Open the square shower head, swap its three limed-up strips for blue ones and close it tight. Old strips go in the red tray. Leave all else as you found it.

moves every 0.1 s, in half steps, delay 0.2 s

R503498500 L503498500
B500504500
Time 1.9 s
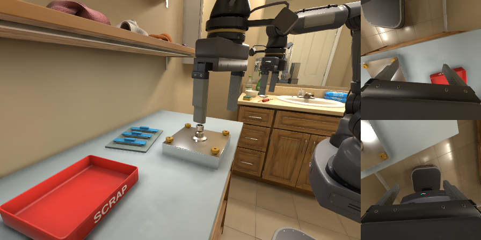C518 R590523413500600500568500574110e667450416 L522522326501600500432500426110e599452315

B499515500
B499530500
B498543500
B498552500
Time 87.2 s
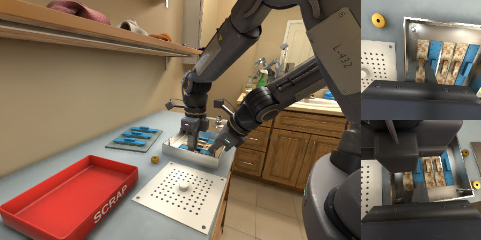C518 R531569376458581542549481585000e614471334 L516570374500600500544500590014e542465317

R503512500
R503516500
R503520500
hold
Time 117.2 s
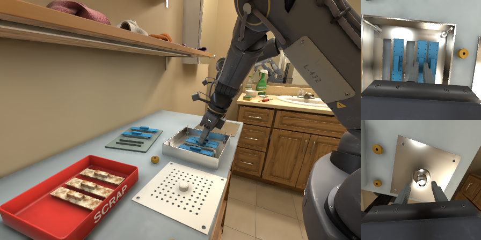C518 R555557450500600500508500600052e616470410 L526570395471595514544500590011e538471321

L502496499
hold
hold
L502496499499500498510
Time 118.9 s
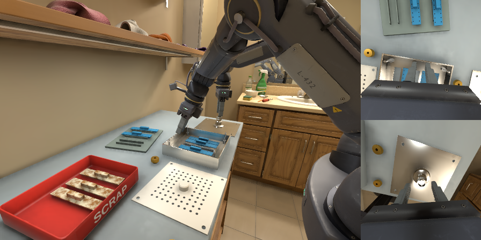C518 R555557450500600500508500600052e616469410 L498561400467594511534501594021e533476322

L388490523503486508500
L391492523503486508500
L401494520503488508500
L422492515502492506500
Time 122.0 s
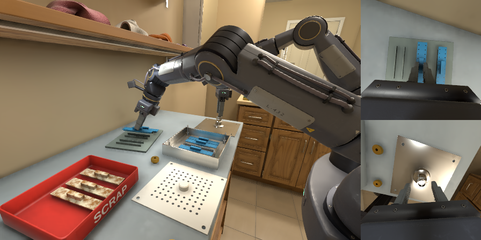C518 R555557450500600500508500600052e617469410 L466559406458590509521500598010e527488331

L616496459500514497500
L618498461499514498500
L617498464499514498500e530456460
L617498464499514498500e530460460
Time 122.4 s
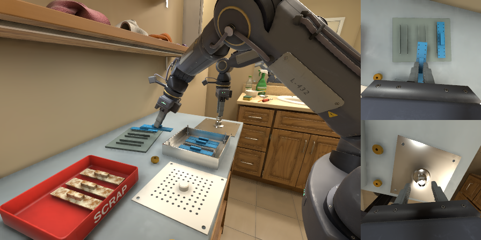C518 R555557450500600500508500600052e616469410 L489556398460590514531500595010e534473319

L613502462500514500500
L602504467500512500500
L578514475499508498500
L554520483499506498500
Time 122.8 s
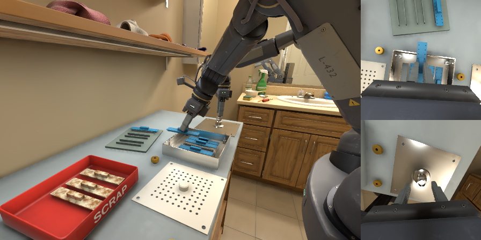C518 R555557450500600500508500600052e616470410 L513556391461590518541500591010e542464311

L526514491
hold
hold
hold
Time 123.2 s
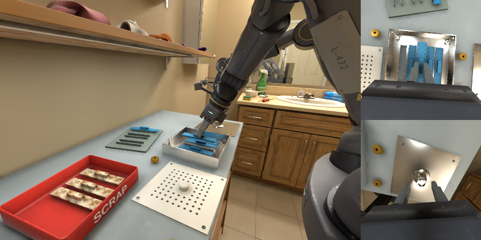C518 R555557450500600500508500600052e616470410 L523560388462591519544500590010e543463311

L502500499
L502502499
L500518500
L500532500
L500534500
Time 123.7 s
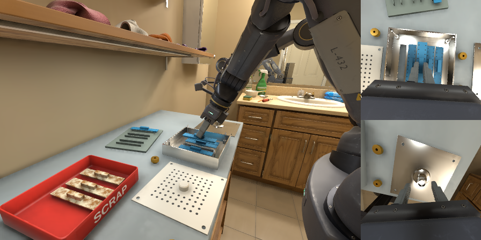C518 R555557450500600500508500600052e616470410 L523560388462591519544500590010e543464312

L502524499
L502518499
L502512499
L500510497
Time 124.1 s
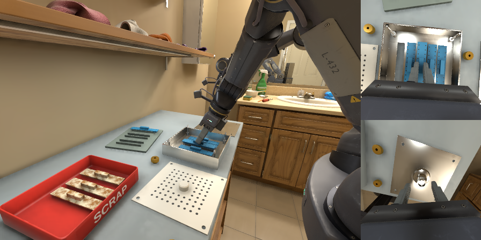C518 R555557450500600500508500600052e616469410 L522567388462591519544500590010e541466315

L502510499
L502512499
L502516499
L500520497
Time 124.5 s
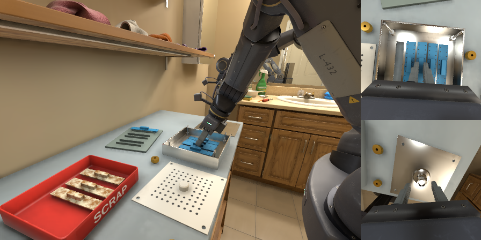C518 R555557450500600500508500600052e616469410 L522569388462590519544500590010e541466316

L500524497
hold
hold
L500516497
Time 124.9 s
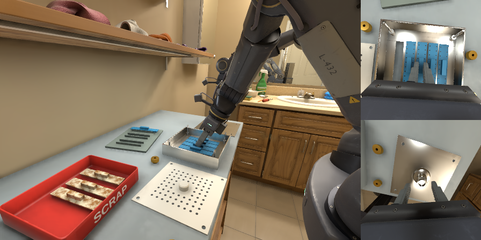C518 R555557450500600500508500600052e616470410 L522569388461590519544500590010e541466317

L500510497
L502504499
L502500499
L502498499
hold
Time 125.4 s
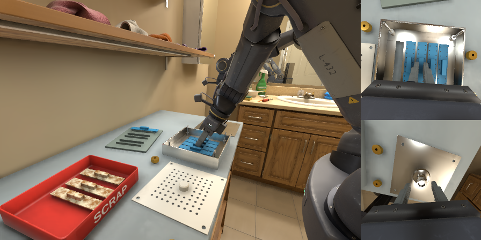C518 R555557450500600500508500600052e616470410 L522569388461590519544500590010e541466316

hold
L502498499499500498510
hold
hold
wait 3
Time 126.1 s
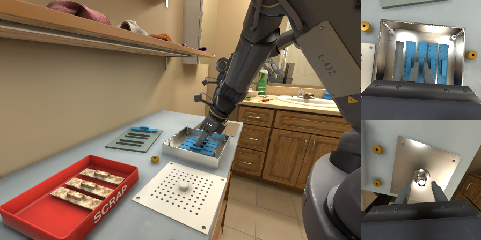C518 R555557450500600500508500600052e616469410 L522569388462590519544500590020e541466316

L502490499500500500500
L498472501
L479464513501498502500
L448470531500492503500
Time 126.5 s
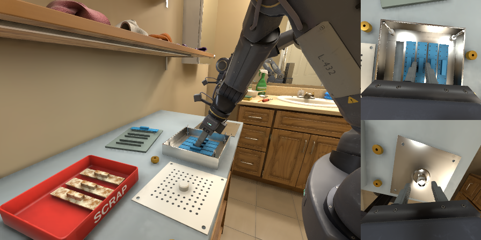C518 R555557450500600500508500600052e616469410 L522568388462591519544500590020e541465315

L423478547501490504500
L407486556502488506500
L402490559502486506500
L402492562502486506500e469554552
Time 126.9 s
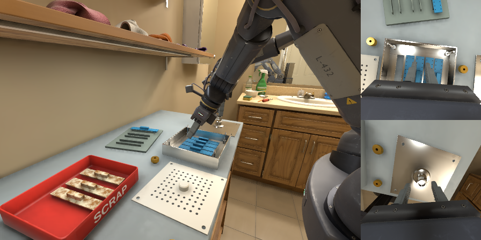C518 R555557450500600500508500600052e616470410 L510562396459590517539501592020e538470320

L403492561503488508504e472558553
L400490560503488508500e477562559
L404490558503488508500e484566563
L410492556503488508500e491572569
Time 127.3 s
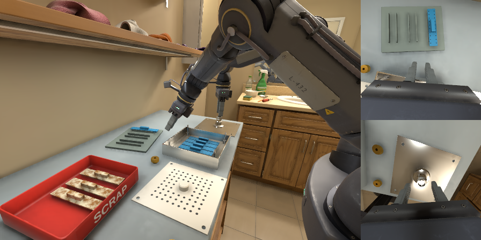C518 R555557450500600500508500600052e616469410 L488560409454588513529501596020e532482332

L422492549503490508500e497572564
L440492539503492508500
L465494523
L485496511502498503500
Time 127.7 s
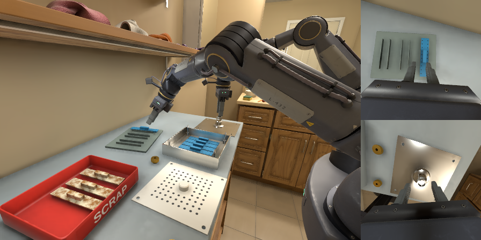C518 R555557450500600500508500600052e617469410 L469559420450586511521500598024e531496345

hold
hold
hold
L502514499
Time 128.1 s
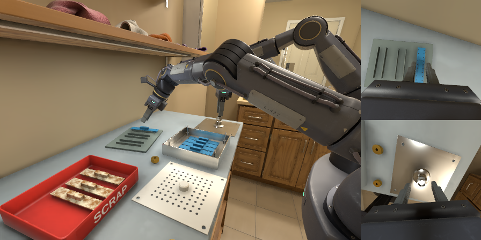C518 R555557450500600500508500600052e617469410 L465559423448585511519500598024e531499347

L503530498
L503534498
L500526497
L502516499
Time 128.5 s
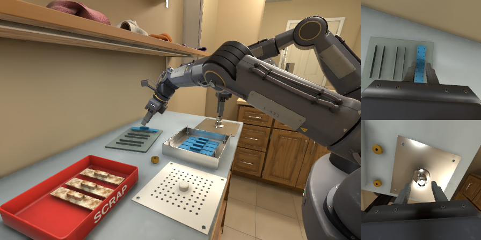C518 R555557450500600500508500600052e617469410 L466564423448585511520500598024e531500347

L502512499
hold
hold
L503498498500500500475
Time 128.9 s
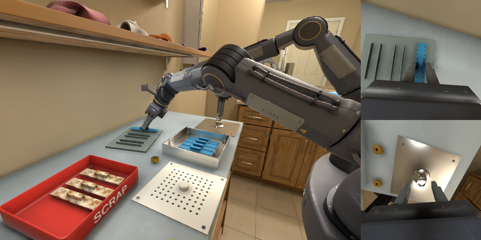C518 R555557450500600500508500600052e617469410 L465567423448585511520500598024e530501347

hold
hold
hold
hold
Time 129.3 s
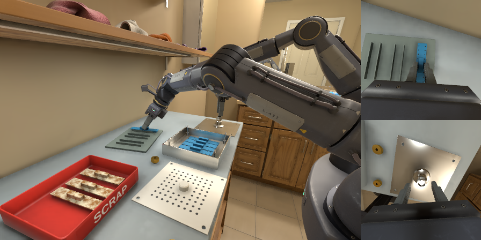C518 R555557450500600500508500600052e617469410 L466567423448585511519500598011e530501347

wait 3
L502478499
L507456492
L532444469500504500500
L559452445499508498500
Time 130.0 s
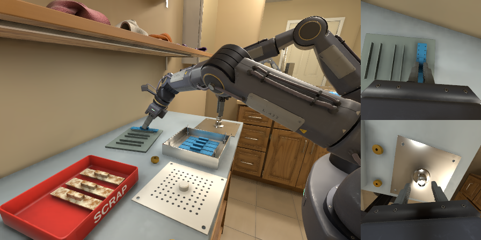C518 R555557450500600500508500600052e617469410 L466564423448585511520500598010e531499346

L576470424499512498500e503412413
L585488416499512498500
L589498412499512498500
L592500413499514498500
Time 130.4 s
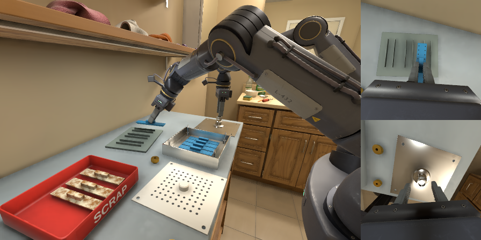C518 R555557450500600500508500600052e617469410 L479556410449585514526500596010e533479328

L593500410499514498500
L593498407499514498500
L589500412500512500500
L586504417500512500500
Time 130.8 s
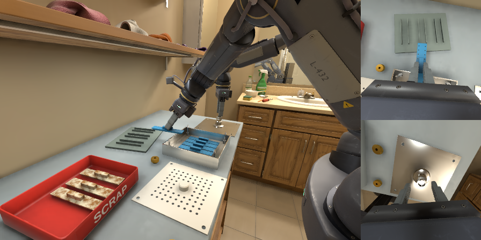C518 R555557450500600500508500600052e616470410 L498556391450585519536500593010e541465311

L567514436499510498500
L545522457499506498500
L525518477
hold
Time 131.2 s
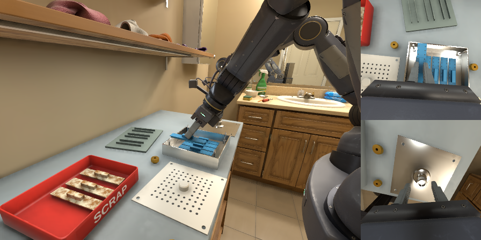C518 R555557450500600500508500600052e616470410 L514558376452585523543500590010e548459301

hold
hold
hold
L503518500e483510507
L503534500500502500500e476516518
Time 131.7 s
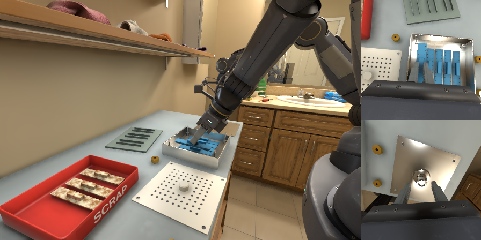C518 R555557450500600500508500600052e616470410 L516559374452585523544500590010e549458301

L500536500
L502524499
L503516498
L502512499
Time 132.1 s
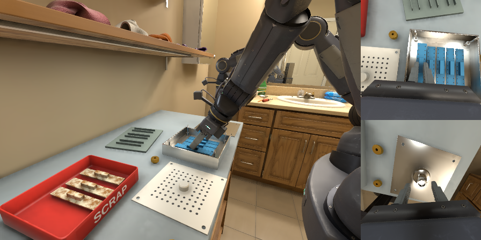C518 R555557450500600500508500600052e616470410 L516566374453585523545500590010e545461305

L502512499
L502510499
L502510499
L502514499
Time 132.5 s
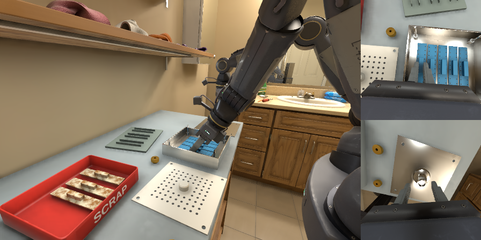C518 R555557450500600500508500600052e616470410 L516568374452585524545500589010e544462306

L502518499
L502520499
hold
hold
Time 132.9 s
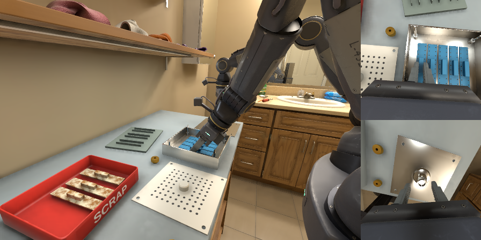C518 R555557450500600500508500600052e616470410 L516569374452584524545500590011e543462307

L503514498
L503510498
L503504498
L502498499
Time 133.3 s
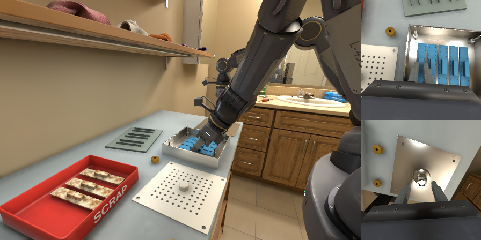C518 R555557450500600500508500600052e616470410 L516569374451584524545500590010e543462307

hold
hold
hold
hold
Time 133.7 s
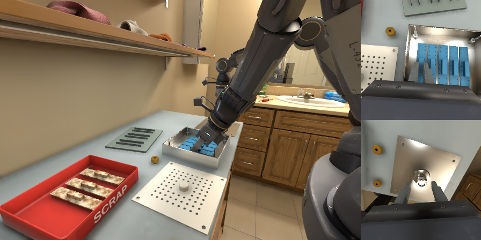C518 R555557450500600500508500600052e616470410 L516569374452584524545500589010e543462306

L503498498500500500510
hold
hold
hold
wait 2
